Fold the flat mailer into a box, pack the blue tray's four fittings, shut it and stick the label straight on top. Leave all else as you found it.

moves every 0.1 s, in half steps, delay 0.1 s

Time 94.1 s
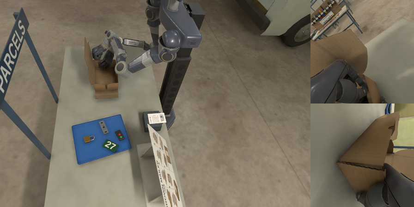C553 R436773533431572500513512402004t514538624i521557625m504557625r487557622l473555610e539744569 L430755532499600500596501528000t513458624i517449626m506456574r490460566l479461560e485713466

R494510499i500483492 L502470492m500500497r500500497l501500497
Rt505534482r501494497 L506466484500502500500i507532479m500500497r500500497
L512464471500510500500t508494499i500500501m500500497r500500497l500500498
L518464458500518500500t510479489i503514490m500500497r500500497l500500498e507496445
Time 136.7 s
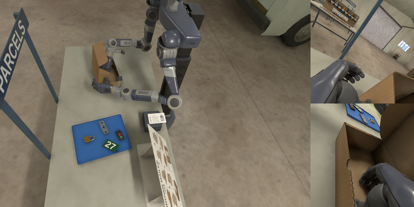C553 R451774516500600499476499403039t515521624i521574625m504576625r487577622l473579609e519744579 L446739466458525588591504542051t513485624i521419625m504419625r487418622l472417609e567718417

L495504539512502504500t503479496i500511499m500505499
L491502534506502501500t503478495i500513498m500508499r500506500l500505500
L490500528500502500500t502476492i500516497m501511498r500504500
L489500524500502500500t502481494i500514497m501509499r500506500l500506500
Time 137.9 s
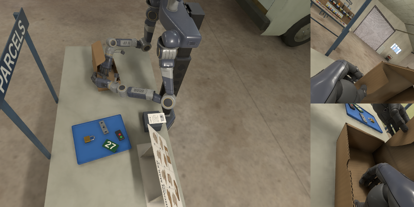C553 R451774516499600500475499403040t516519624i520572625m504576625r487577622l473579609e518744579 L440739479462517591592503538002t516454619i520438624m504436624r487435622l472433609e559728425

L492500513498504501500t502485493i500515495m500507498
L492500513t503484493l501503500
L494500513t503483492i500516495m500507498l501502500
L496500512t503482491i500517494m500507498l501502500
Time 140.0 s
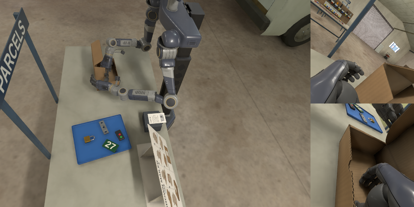C553 R451774516499600500476499403041t515518624i521574625m504576625r487577622l473579609e518744579 L444738471464517592593504536069t515496624i522412625m504413625r487414621l473412609e562726424

L546488453e547480498
L531492470t500498500l500501500e532488501
Le510496501
hold
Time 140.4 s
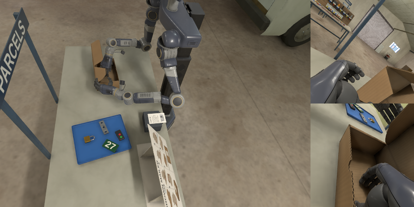C553 R451774516499600500476499403042t514518624i520574625m504576625r487577622l473579609e518744579 L452737463464517592593504536061t515491624i521415625m504415625r487415622l473413609e571722423

hold
hold
R506508501 L514496489
R506500501t500498500i501504500m500502500r500502500l500501500 L528492473496502501500
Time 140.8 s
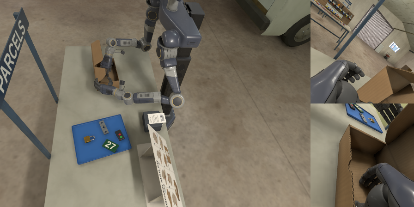C553 R451774516500600500476499403042t515518624i520574625m504576625r487577622l473579609e518744579 L452737463464517592593504535061t515491624i521415625m504415625r487415622l473413609e571722423

R507484503t500495500i501506500m500505500r500504500l500504500 L534482464489510502500
R507462503t500493500i500508500m500506500r500506500l500505500 L535470458483516504500e513458465
R507434503 L533460459476520504500
R510418505 L529452464471522507500
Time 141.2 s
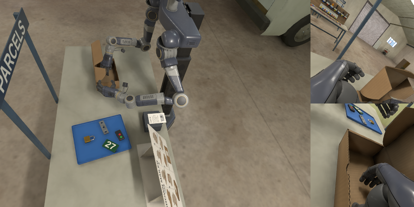C553 R452769516500600500476500403052t515513624i521580625m504581625r487581622l473584609e517744579 L459732454471526592596508528061t515491624i521415625m504415625r487415622l473413609e575717420

R515416519i500501500 L531452468469524508500
R520422535501500497500t500506500i500496500m500496500r500495500l500496500 L538452471471524507500
R526440559499502496500i500495500l500495500 L544452472471522507500
R531460580498506494500i500495500m500496500 L547454474469522508500e515446479
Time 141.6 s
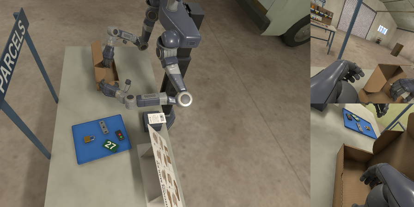C553 R455751521501600500476500403051t515514624i521580625m504580625r487580622l473582609e512743580 L466723447485545588598517507061t515491624i521415625m504415625r487415622l473413609e576705412

R524474596500510493500t500504500i500498500m500499500 L551456476469522508500e518446484
R514484603500512493500t501512499i500494500m500497500 L554456480470522510500e520452490
R505494607500516493500t500502500i500498500m500499500 L555458481470522510500
R496500608500520493500t500497500i501500500 L555458486470522510500e521476503
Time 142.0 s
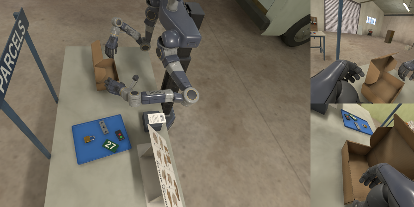C553 R460746542505600499468501405038t515523624i521575625m504577625r487578622l473580609e519744580 L478714441495564577596523487061t515491624i521415625m504415625r487415622l473413609e580694408

R492506605499522496500i500502500 L556456490470522510500e504546521
R489510605499524496500 L556460490469520508500e490578528
R489512605501526497500 L554464491471518507500e486554519
R490512606502528499500 L554462496471520507500e492522505
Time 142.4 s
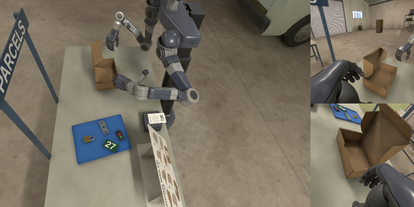C553 R458747564508600497452501412044t515517624i521576625m504576625r487578622l473580609e521744580 L490706437501580561591524467061t515491624i521415625m504415625r487415622l473413609e582700412

R495512606502528499500 L553460501469520508500e496504498
R502512606503530501500 L551460505469522508500e497490492
R511510605504530502500 L546462508469522508500e498480489
R520508604504528502500 L541462512469522508500e501472487
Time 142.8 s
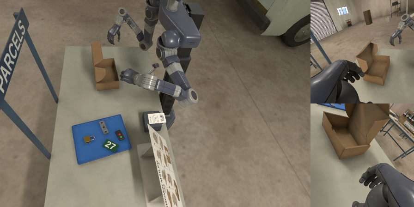C553 R458750587507600496434502425044t515517624i521576625m504576625r487578622l473580609e521744581 L501698436503592540583520448061t515491624i521415625m504415625r487415622l473413609e581701412

R528506601505526504500e506500513 L536462515469520508500
R535502599506526506500e512500518 L531462518468520506500
R544498593504524507500e519498521 L526462521470520505500
R548496585503520505500e520496523 L521466522472520504500
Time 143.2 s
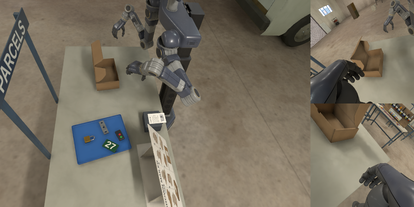C553 R464751609503600498420501440044t515517624i521576625m504576625r487578622l473580609e522744584 L508690438502599517573510433061t515491624i521415625m504415625r487415622l473413609e582694409

R543498570505516504500e518498520 L515472519476516504500
R533498550504512502500e514498515 L509480513483512504500
R519498526 L504490507491506501500
hold
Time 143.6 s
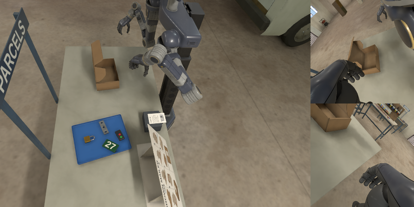C553 R472750622500600500414500449044t515517624i521576625m504576625r487578622l473580609e526743588 L511685441500600500565501424061t515491624i521415625m504415625r487415622l473413609e581685406

hold
hold
hold
hold
L503496501
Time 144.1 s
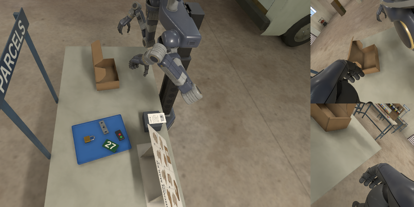C553 R472750622501600500414501449044t515517624i521576625m504576625r487578622l473580609e526743588 L511685441500600500565500424061t515491624i521415625m504415625r487415622l473413609e581684405

L504496499
hold
hold
hold
B500501500
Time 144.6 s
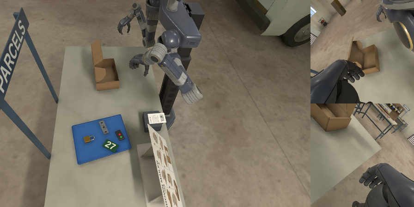C553 R472750622501600500414501449044t515517624i521576625m504576625r487578622l473580609e526743588 L511684441500600500565500424061t515491624i521415625m504415625r487415622l473413609e581684405

B500506500
B500513500
B500521500
B499528500
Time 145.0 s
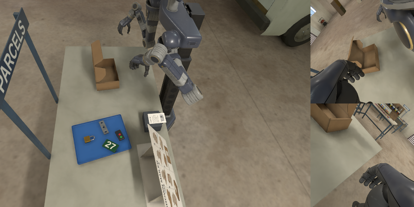C553 R473751619501600500414500449044t515517624i521576625m504576625r487578622l473580609e527743586 L512684438500600500565500424061t515491624i521415625m504415625r487415622l473413609e581684403

B499534500
R503498498501500502500 B499540500
B499546500
R502498499 B499551500
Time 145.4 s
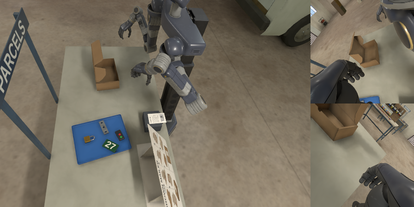C553 R476751604500600500414500449044t515517624i521576625m504576625r487578622l473580609e530743572 L515684422500600500565500424061t515491624i521415625m504415625r487415622l473413609e584684389

B499556500
B499560500
B499563500
B499566500
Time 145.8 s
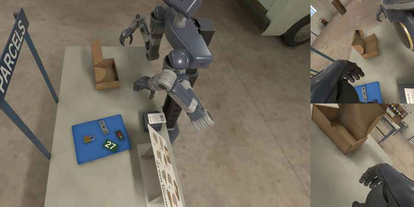C553 R481751579500600500414500449044t515517624i521576625m504576625r487578622l473580609e535743548 L520684397500600500565500424061t515491624i521415625m504415625r487415622l473413609e589684365

B499568500
B499569500
B499569500
B499569500
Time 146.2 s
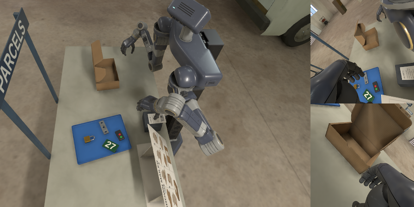C553 R487750549500600500414500449044t515517624i521576625m504576625r487578622l473580609e541743519 L526684368500600500565500424061t515491624i521415625m504415625r487415622l473413609e595684336

B499567500
B498565500
B498563500
B499560500
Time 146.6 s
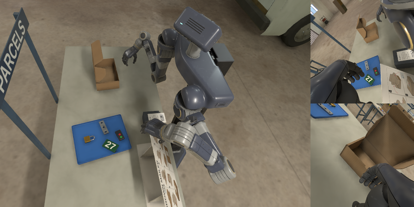C553 R493750521500600500414500449044t515517624i521576625m504576625r487578622l473580609e546743490 L532684339500600500565500424061t515491624i521415625m504415625r487415622l473413609e601684307

B500555500
B499550500
B499545500
R501502504 B499540500
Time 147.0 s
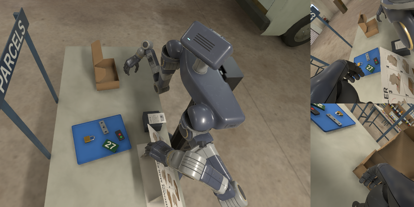C553 R498750497500600501414500449044t515517624i521576625m504576625r487578622l473580609e551743466 L537684316500600501565500424061t515491624i521415625m504415625r487415622l473413609e606684283

B500533500
B500526500
B500520500
B499513500
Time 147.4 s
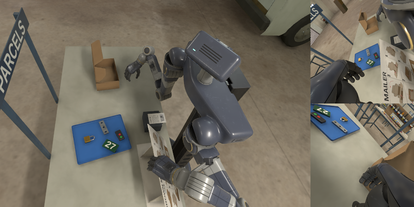C553 R501750484500600501414500449044t515517624i521576625m504576625r487578622l473580609e554743451 L539684302500600501565500424061t515491624i521415625m504415625r487415622l473413609e609684269

hold
hold
hold
hold
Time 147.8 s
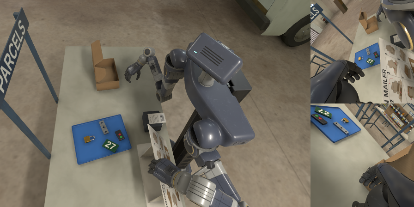C553 R501750482500600500414500449044t515517624i521576625m504576625r487578622l473580609e555743448 L540684301500600500565500424061t515491624i521415625m504415625r487415622l473413609e609684265

hold
hold
hold
hold
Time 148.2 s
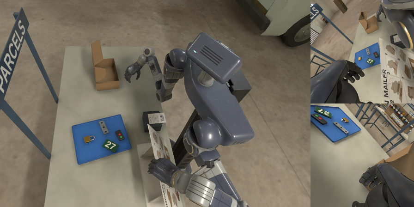C553 R501750482500600500414500449044t515517624i521576625m504576625r487578622l473580609e555743448 L540684301500600500565500424061t515491624i521415625m504415625r487415622l473413609e609684266

hold
Ri500502500
Rt500494501i501508501m500504501r500495498l500498500
Rt500484502i502515502m501513502r501480489l502485498
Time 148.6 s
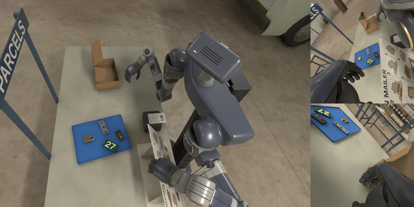C553 R501750482500600500414500449045t515517624i521577625m504577625r487578622l473579609e555743448 L540684301500600500565500424061t515491624i521415625m504415625r487415622l473413609e609684266

Rt500476500i502524500m502523501r502463466l505466484
Rt500477498i502522498m502525500r502470454l506461462
Rr502484457l504476457
Rm501509499r501497476l501494469
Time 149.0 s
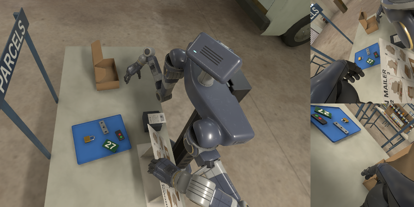C553 R501750482500600500414500449095t515492624i523603625m506601626r489541582l479540584e555743448 L540684301500600500565500424061t515491624i521415625m504415625r487415622l473413609e609684265

Rl500501485
Rr500500498
R496500493t500511501i500492500m500493499r500500499l500499497
R485504477500496500500i500488500m500488499
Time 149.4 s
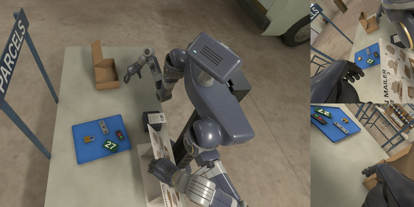C553 R501750482500600500414500449096t515489623i523604625m507606626r490540567l479539561e555743448 L540684301500600500565500424061t515491624i521415625m504415625r487415622l473413609e609684265

R470508457500492500500t500513501i500488500m500488500r500500499
R457510437500490500500t500504500i500496500m500494500
R450510420499488498500t500504500i500497500m500494500
R449508411499486498500t500503500i500497500m500498500
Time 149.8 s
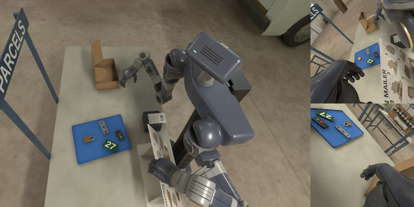C553 R493752471501600500417501444077t515501625i523592625m506594625r490540566l478539560e555744445 L540684301500600500565500424061t515491624i521415625m504415625r487415622l473413609e609684265

R453506409500486500500t501513500i500492500m500494500r500501498l501501498
R460502405500486500500t500503500i500498500m500498500r500501500l501500500
R466500403497484499500t500499500i500501500
R472498401497484499500r500500501l500500501
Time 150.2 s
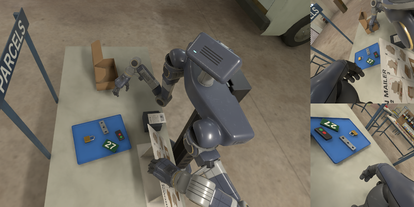C553 R483753451502600500424502435064t515509625i523587625m506589625r490541565l479539559e555744441 L540684301500600500565500424061t515491624i521415625m504415625r487415622l473413609e609684265

R476496401499484498500
R481494398499484498500
R487494396499484498500
R493494397498482501500
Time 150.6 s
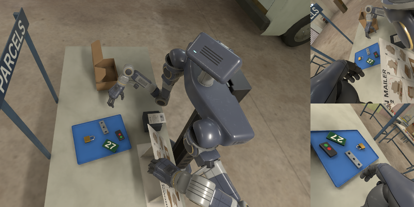C553 R478753428504600500433503426070t515505625i523589625m506589625r490541566l479539560e553744442 L540684301500600500565500424061t515491624i521415625m504415625r487415622l473413609e609684265

R496496398498482501500e480496518
R497498397498484501500
R500500397498486501500
R502500396498484501500
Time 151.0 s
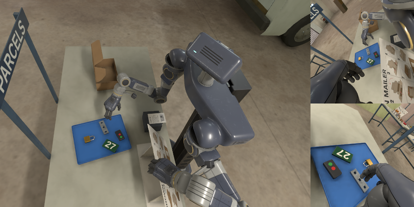C553 R477752405504600501443503418070t515505625i523589625m506589625r490541566l479539560e548743446 L540684301500600500565500424061t515491624i521415625m504415625r487415622l473413609e609684266

R503504398498484501500
R503508398498486504500
R501512399498488504500
R499516403498488504500
